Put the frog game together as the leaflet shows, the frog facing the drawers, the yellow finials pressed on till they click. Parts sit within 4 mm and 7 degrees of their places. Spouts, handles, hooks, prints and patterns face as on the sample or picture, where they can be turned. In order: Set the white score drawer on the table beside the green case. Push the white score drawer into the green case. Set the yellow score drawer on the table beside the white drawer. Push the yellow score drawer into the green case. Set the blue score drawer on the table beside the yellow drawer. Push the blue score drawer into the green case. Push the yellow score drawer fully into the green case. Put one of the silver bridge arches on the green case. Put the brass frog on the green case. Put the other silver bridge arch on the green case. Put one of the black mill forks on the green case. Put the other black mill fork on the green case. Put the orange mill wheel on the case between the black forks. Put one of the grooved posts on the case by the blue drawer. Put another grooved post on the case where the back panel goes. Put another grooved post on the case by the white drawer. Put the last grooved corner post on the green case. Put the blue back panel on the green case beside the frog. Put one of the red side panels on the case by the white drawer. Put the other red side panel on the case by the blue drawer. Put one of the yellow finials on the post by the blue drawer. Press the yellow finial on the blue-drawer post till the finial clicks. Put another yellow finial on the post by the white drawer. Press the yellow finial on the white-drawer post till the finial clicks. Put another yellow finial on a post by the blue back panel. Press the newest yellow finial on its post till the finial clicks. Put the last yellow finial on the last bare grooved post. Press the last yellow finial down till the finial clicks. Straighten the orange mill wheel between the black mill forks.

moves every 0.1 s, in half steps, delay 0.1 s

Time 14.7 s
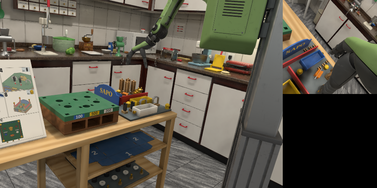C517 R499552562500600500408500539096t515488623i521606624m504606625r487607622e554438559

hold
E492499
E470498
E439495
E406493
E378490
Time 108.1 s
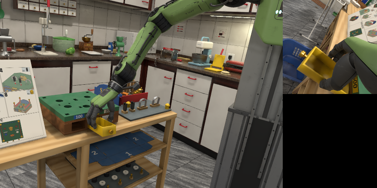C517 R471596451501600499422500437052t516513624i524580625m506580626r490543556e520491502

hold
R498504505505494504500
R498510513509488509500
R497510515513486511500
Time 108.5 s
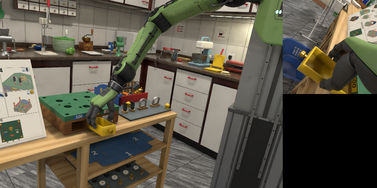C517 R471596452500600500423500436052t516513624i524580625m506580626r490543556e520491502

R494508515512488509500
R492508514509490509500
R490506515506494506500
R493502508502496503500
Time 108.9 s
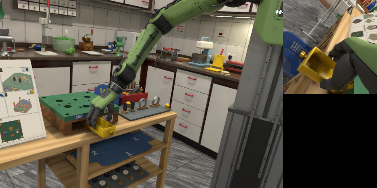C517 R470598456492599508429500429052t515513624i524580625m506580626r490543556e522493503

R496500505
R497500504
hold
hold
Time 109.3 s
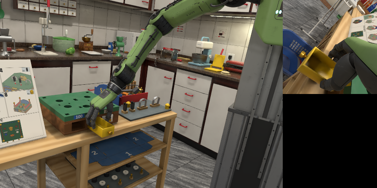C517 R469598457491599509431500428052t515513624i524580625m506580626r490543556e522494503

hold
R500500500500500500500t500520497i499490499m500491498
Rt501500500i500499500m500499500
Rt500499500i500502500m500501500
Rt500498500i500503500m500503500
Rt500498500i500504500m500504500
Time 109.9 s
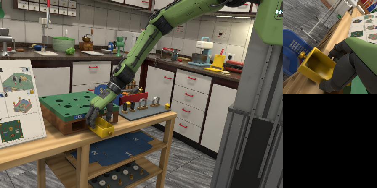C517 R469599457491599509431500428056t515510624i524581626m506581626r490543556e522493503

Rt500492500i500507500m500508500r500499502
Rt500493500r500499505
Rt500496500i500503500m500503500r500499505
Rt500501500r500499505
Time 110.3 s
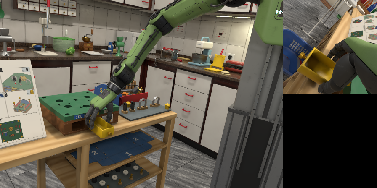C517 R469599457491599509431500428070t515503624i524588626m506589626r490542559e522494503

Rr500499505
R500498500r500499504
R500488500503500496500r500499503
R501478497504500495500
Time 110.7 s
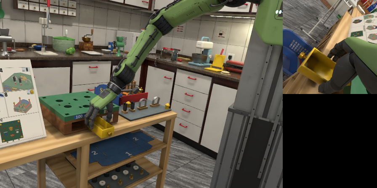C517 R469598458491599509431501428069t515505624i524588626m506588626r490541565e522493503

R503472494508498493500
R508474486509494495500
R521484468508486502500
R531496453506480510500
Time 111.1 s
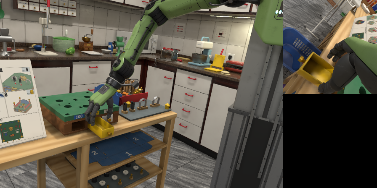C517 R470593455494599515433507426068t515505624i524588626m506588626r490540566e515484501

R535502448504478516500
R532504446504478516500
R529504445503478517500
R526504444503480517500
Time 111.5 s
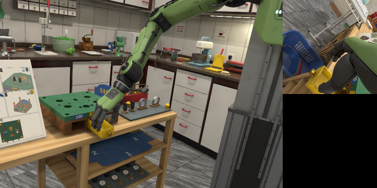C517 R476593444481597516445503416068t515505624i524588626m506588626r490540566e520491502

R524502445502482515500
R520504450501484513500
R513516465501488511500
R507530480499494507500
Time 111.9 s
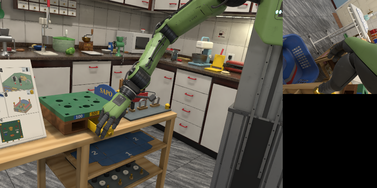C517 R480594433469594514457499410068t515505624i524588626m506588626r490540566e529503502

R505536493498498505500
R500536500
R487520514498500501500
R475504525
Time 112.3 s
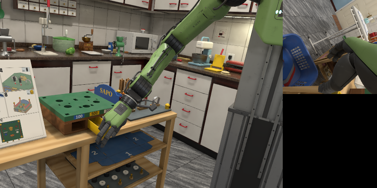C517 R481602432465593513458497409068t515505624i524588626m506588626r490540566e537514499

R463498537498498501500
R456498545t498499500
R454496549500498500500t497499500
R455496546
